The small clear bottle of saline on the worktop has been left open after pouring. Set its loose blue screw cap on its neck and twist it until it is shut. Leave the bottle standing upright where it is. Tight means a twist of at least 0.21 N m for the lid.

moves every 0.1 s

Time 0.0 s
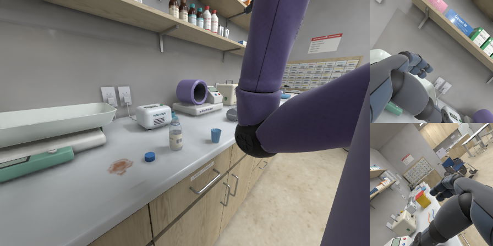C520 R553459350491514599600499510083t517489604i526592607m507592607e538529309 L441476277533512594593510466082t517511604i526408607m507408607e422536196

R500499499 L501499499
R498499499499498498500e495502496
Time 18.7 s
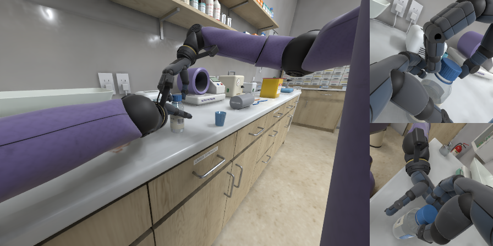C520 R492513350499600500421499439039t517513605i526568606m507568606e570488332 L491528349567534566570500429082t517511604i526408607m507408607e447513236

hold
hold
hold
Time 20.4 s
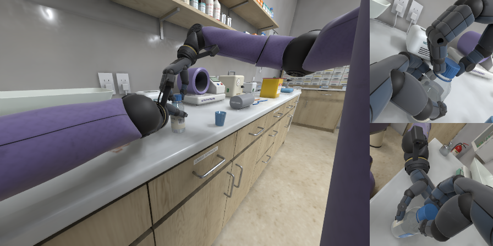C520 R493513349499600500421499439023t517521605i526559606m507559606e571488332 L492528348567534566571500429042t517487606i526429607m507429607e446513236

R500499498500509500500 Lt502477495i500517495m500509498
R500499499501517500500 Lt503464488i500526491m500514497
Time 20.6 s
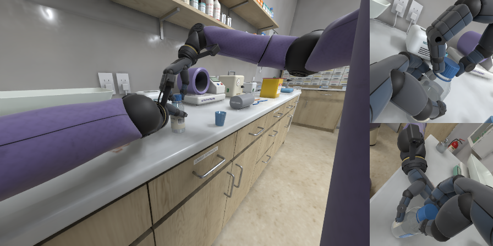C520 R493513349499600500416499446022t516521605i526559606m507559606e572488332 L492528348567534566570500429040t517486605i526430606m507430606e446513236

R500499499501527499500 Lt504464488i500527491m500514497
R501499499500535499500 Lt504462486i500530489m500518496
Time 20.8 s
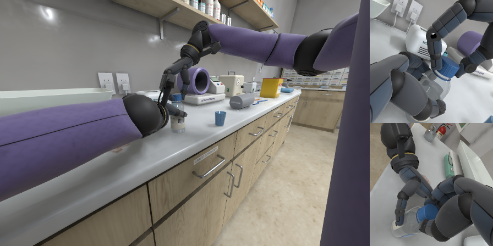C520 R492513349500600500406500467022t516521605i526559606m507559606e576487331 L492528348567534566570500429038t517484605i526430606m507430606e446513236

R501499498500539500500
R500499498501539500500
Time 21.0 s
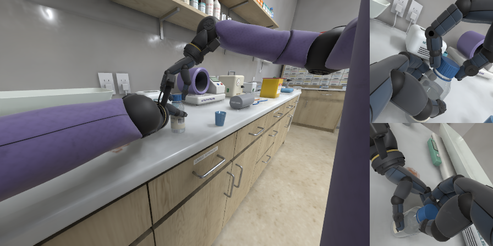C520 R493513349500600500401500489022t516521605i526559606m507559606e582487330 L492528348567534566570500429038t517485605i526431606m507431606e446513236

R500499499500539500500
R499499499500540500500
